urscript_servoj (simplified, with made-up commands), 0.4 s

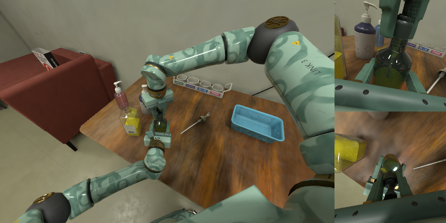R joints 113 25 -115 97 -104 83 -146, 505 -112 151, 0 0 -100, 16 -99 0, 29. L joints 49 7 -90 88 -27 -69 -69, 513 -119 72, 90 -42 -13, -42 -91 -2, 62. Torso joints 272. Base. Head -20 48. Camera 168 -27 555, 63 -23 -74, -34 -94 0
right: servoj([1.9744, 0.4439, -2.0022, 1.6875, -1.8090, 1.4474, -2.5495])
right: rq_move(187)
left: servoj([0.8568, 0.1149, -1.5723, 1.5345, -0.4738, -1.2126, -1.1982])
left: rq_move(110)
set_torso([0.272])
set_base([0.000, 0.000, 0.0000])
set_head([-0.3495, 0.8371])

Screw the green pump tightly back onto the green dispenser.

right: servoj([1.9705, 0.4503, -2.0052, 1.7057, -1.8140, 1.4431, -2.5342])
right: rq_move(199)
left: servoj([0.8568, 0.1176, -1.5704, 1.5403, -0.4660, -1.2105, -1.1990])
left: rq_move(123)
set_base([0.000, 0.000, -0.0002])
set_head([-0.3468, 0.8367])
